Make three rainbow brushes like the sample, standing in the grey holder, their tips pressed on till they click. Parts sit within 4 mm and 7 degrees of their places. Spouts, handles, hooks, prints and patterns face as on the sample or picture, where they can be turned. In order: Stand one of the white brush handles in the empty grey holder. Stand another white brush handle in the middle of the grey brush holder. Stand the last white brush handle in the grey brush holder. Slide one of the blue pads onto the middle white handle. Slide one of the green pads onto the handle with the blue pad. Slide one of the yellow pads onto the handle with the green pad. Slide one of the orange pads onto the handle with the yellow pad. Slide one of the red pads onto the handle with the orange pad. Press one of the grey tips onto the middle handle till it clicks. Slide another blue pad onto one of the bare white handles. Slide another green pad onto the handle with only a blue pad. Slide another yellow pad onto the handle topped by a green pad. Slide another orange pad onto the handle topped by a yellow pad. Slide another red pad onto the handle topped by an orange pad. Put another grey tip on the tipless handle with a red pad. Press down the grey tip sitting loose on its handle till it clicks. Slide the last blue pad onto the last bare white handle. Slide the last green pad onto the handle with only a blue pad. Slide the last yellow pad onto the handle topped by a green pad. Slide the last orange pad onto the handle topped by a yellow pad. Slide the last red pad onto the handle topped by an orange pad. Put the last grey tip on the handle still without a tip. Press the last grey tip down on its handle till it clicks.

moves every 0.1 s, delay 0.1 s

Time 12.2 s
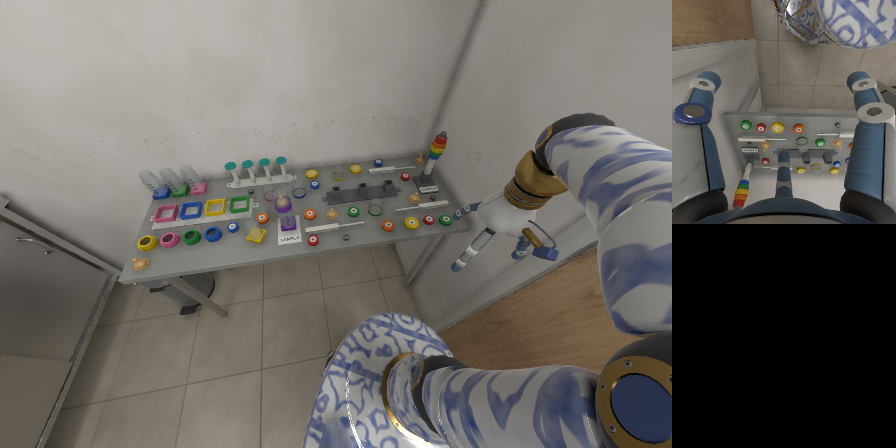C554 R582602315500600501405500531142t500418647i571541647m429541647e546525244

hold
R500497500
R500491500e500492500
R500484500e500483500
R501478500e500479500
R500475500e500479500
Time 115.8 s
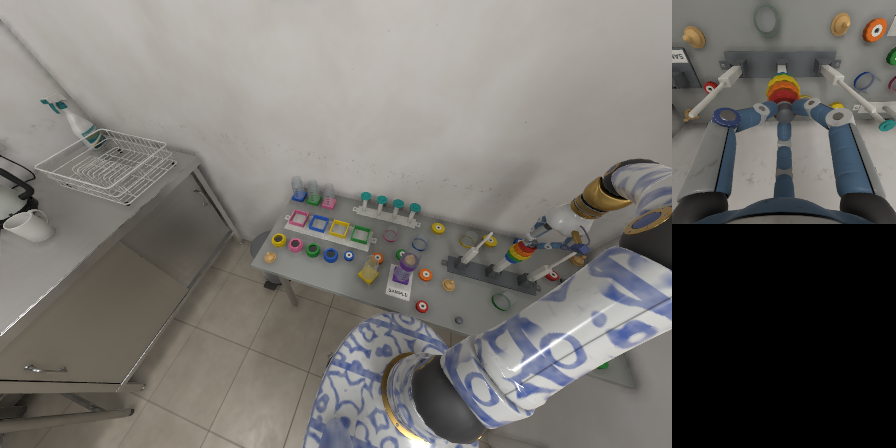C554 R649633337498600505433495574020t500483646i517510647m485509646e596546280

R499479500t500500501i497498500m501499501
R499481501499500500500
R500490501497500499500t500502501i496498500
R500497501496500498500t500504501i495497500m504498500
R500499500497500498500m504497500
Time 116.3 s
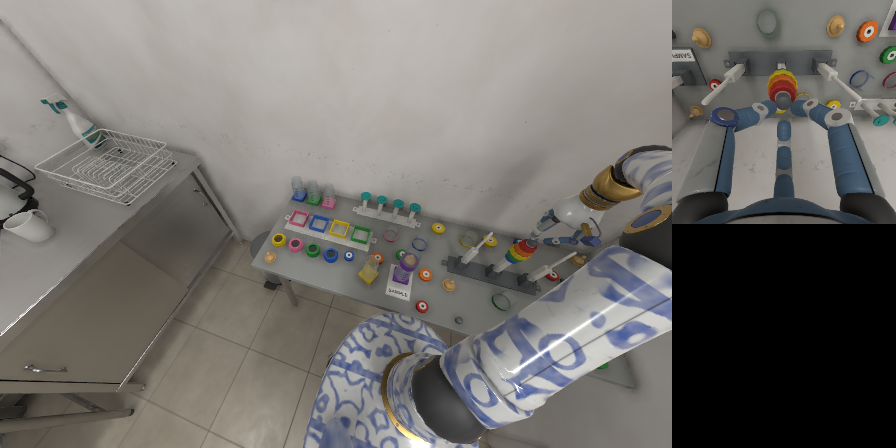C554 R649626337498600503433497574019t500482646i515508647m485509647e594545280

R500499500498500499500t500505500i496497500m504497500
R500500500t500505500i495497500m504497500
Rt500505500i495497500m505497500
Rt500505500i495497500m505498500
R500500500t500505500i495497500m505497500
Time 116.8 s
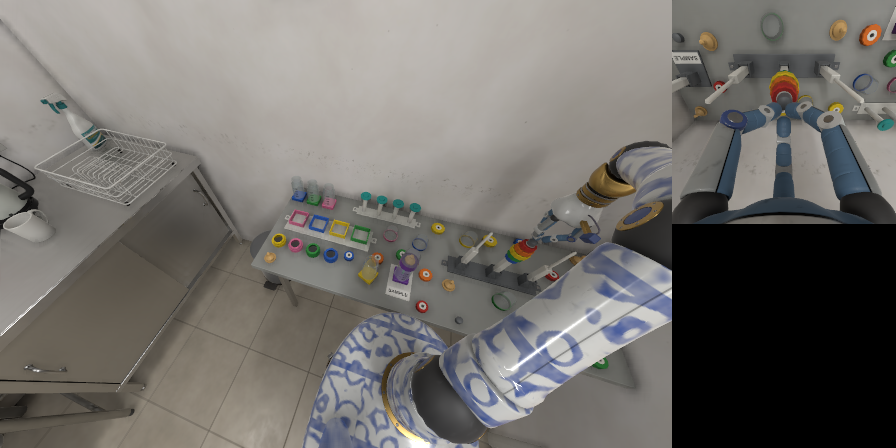C554 R649626337500600500433500574005t500489647i508505647m490505647e594545281

R499505500t500505500m505497500
R499509499t500507496i490495494m509495494
R499510499t500506497i492496496m507496496
R500510500i493496496m507496496
R500510500
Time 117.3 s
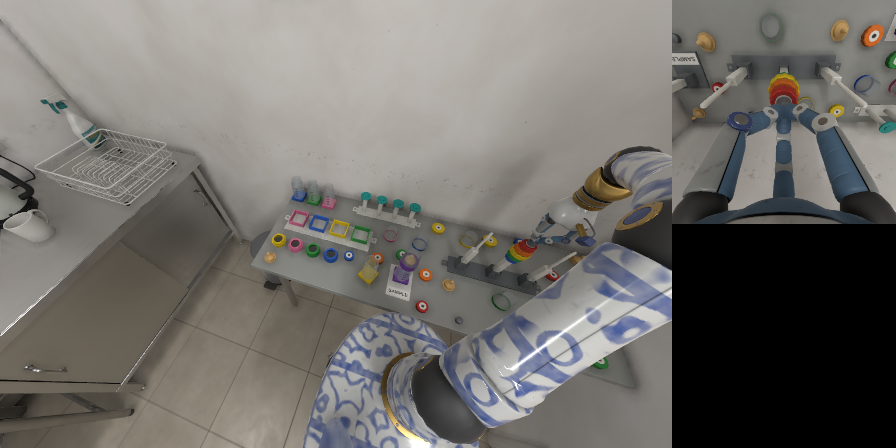C554 R648629337500600500433500574000t500492647i505503647m493503647e594545281

R500513500500500501500m507497497
R500517500i494498497m506498497
R501520500t500505497
R501521500t500511495i488495494m512495494
Rt500519489i477489485m523489485
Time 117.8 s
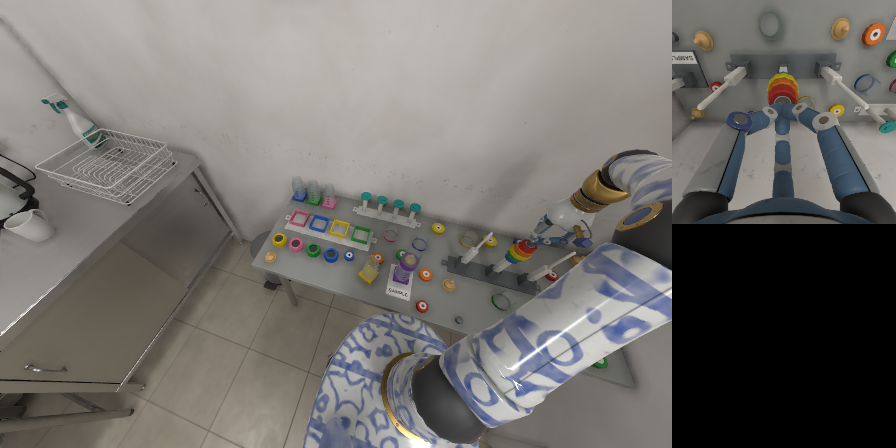C554 R649630338501600501433499574000t500491647i506502646m493502646e595545282

Rt500516492i481491490m518492490
Rt500511495i488494495m512495495
R500518500t500508497i491496497m509497497
R500510500499500501500
R500501500500500500500m508497497
R498492501500502500500t500500498i499500499m501501499
R493485501500505500500t500485499i513508500m488508500
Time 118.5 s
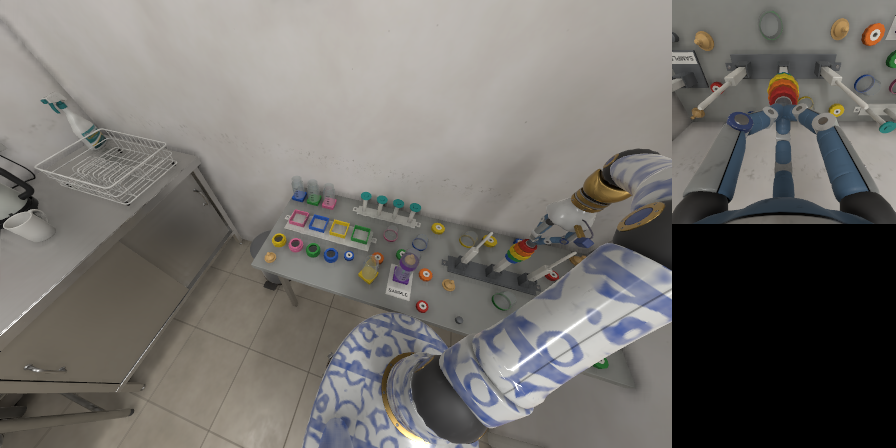C554 R648629337501600501433499574000t500492648i505503647m494503647e594545280

R477485504500509500500t500478500i522513500m479513500
R461492507500511500500t500478500i522513500m479513500
R451499508500511500500
R447504508500510501500
R446507509500508501500
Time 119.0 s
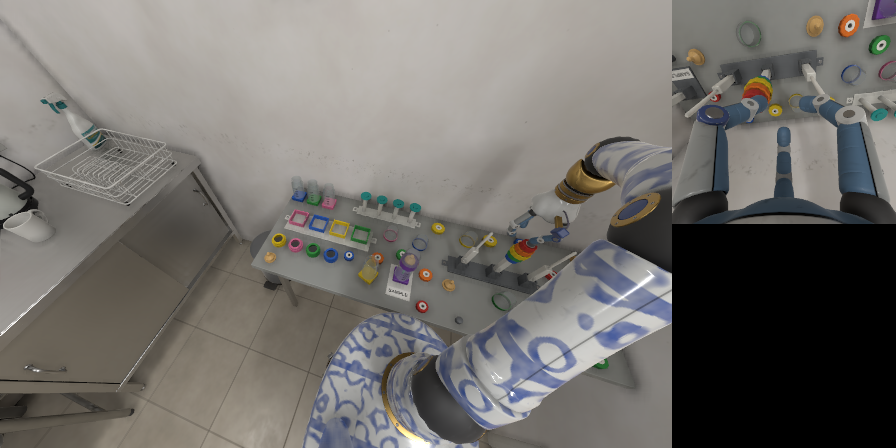C554 R633624340501600501446499584045t500469647i526515647m473515646e584538279

R445508509499508501500t500499500
R445508509499508501500
R446509509500507500500
R446509508500507500500
R446509507500507501500
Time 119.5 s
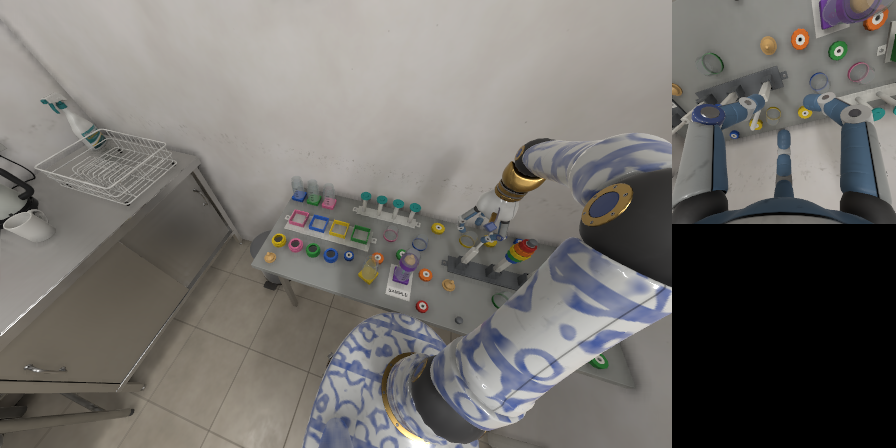C554 R603629345501600501459500591051t500467647i529517646m471517646e571533278

R446510507500507501500
R446512507500507501500
R446513507500507501500
R447514507500507501500
R448516507500507500500
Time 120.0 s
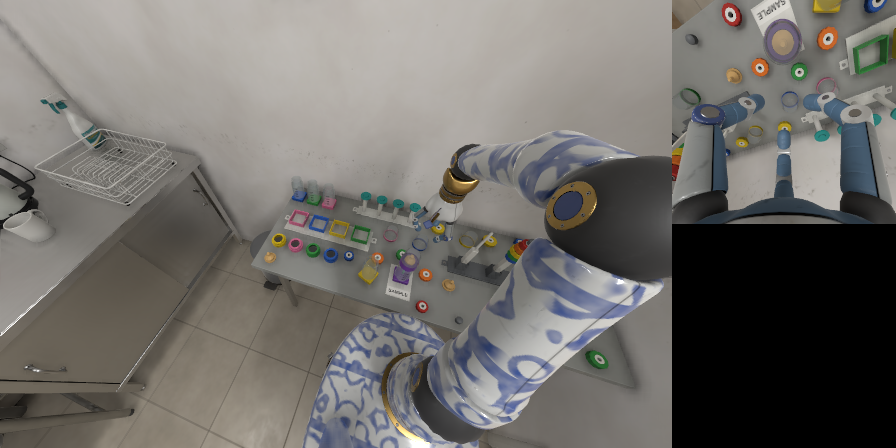C554 R577634348501600501471499596051t500466647i529517646m471517646e562532279

R448518507500506500500
R448520507500506501500
R450521506500507501500
R451523506500507501500
R451526505500507501500
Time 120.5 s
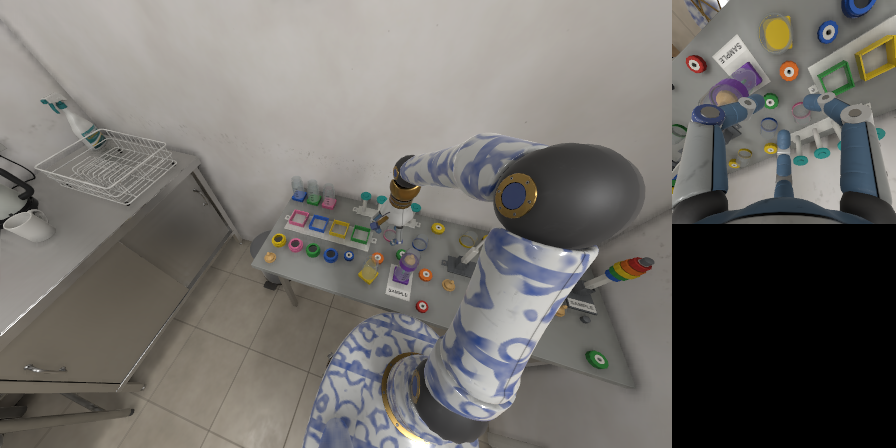C554 R545645352501600500484500599051t500466647i529517646m471517646e555535288

R454531505500508500500
R458535505501509500500
R466540504501511501500
R475543502501512501500
R486539502501510501500
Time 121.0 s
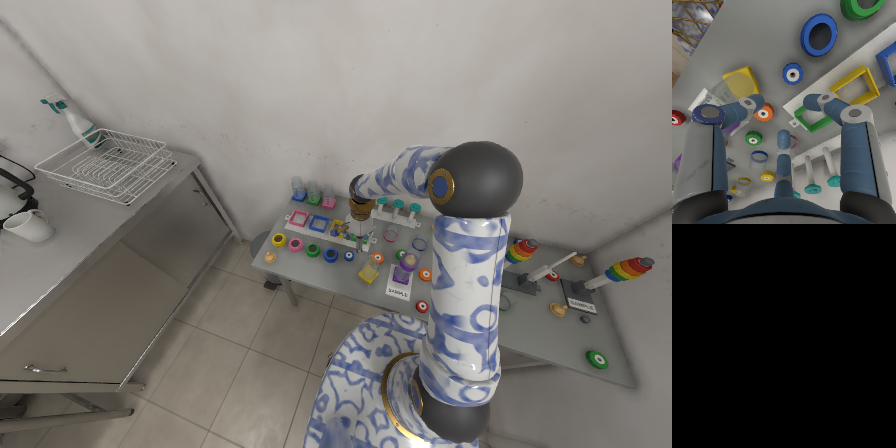C554 R522663355500600500501500600051t500466647i529517646m471517646e544544302

R494531501500508500500
R499517500500505500500
hold
hold
hold
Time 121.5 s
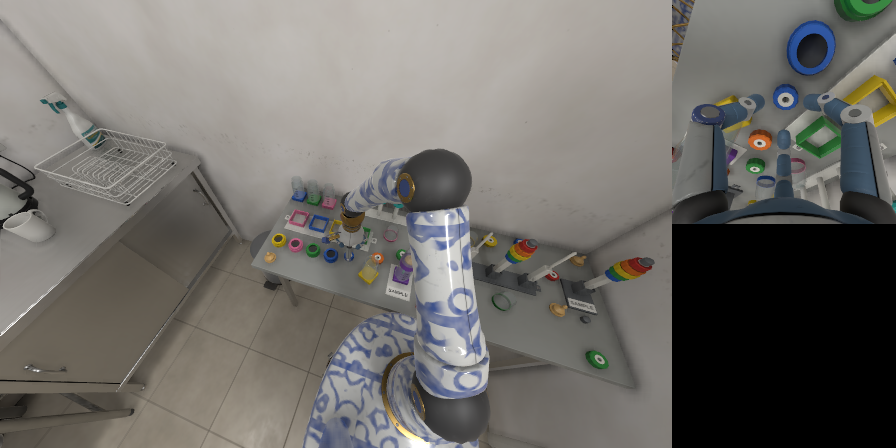C554 R517677356500600500514500599051t500466647i529517646m471517646e538552309

R501513502
R501526503t500503500i498499500m502499500
R501528502t500505500i496498500m504498500
R500522500t500505500
R500512499t500505500i496498500m504498500
